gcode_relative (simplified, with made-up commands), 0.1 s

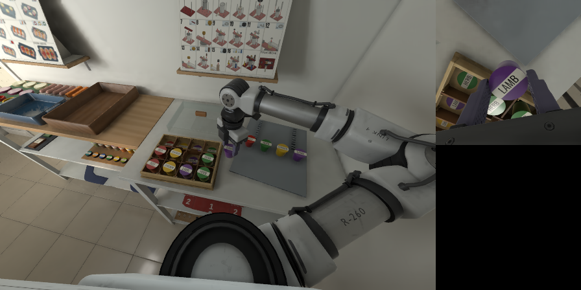R 605 -21 107, 0 -1 -100, -79 -61 1, 48. Base. Camera 248 5 534, 65 4 -76, 6 -100 0

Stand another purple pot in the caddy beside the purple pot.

G91 G1 X0.3 Y24.1 Z-0.3 A0.0 B0.0 C0.0 S46.3
